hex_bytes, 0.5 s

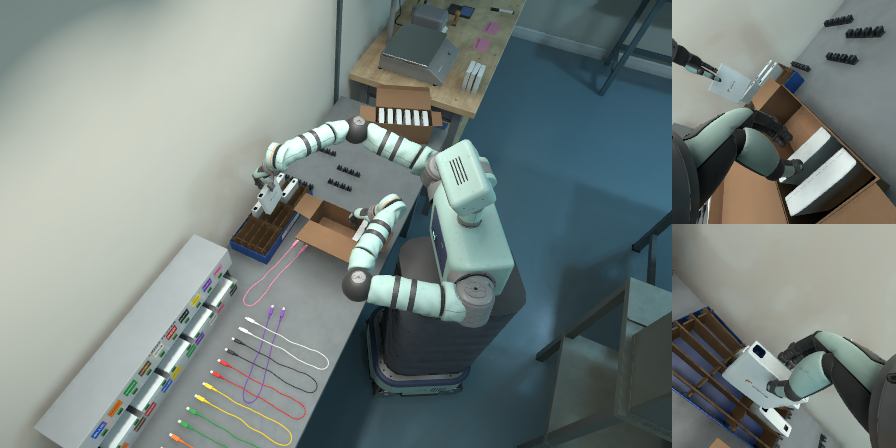R -201 1135 956, 18 98 2, -88 16 45, 18, tips 12 24 105, 21 53 106, 5 54 105. L 127 1219 863, 0 100 0, 88 0 -47, 28, tips 13 -19 104, 20 -59 105, 6 -59 105. Base. Camera 1348, 3 81 58, 100 -3 0

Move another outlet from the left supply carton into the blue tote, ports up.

7EA81788C81184C892F7180080080080080080080080080080C805896800800800A8E800800800800800800800800800800800800
